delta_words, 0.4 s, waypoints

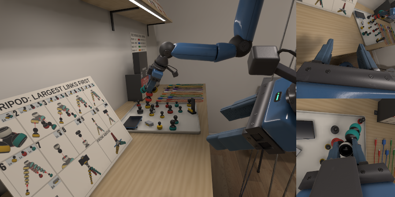R -7 193 943, -42 82 39, 8 -40 91, 33. L 124 143 296, -47 50 73, 59 -44 68, 60. Base. Camera 1167, -2 26 96, 100 8 0

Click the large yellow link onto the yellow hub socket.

R left 23 down 2 away 77 tipnear 19 cw 35 tipleft 28 close 33 L right 1 B500500500
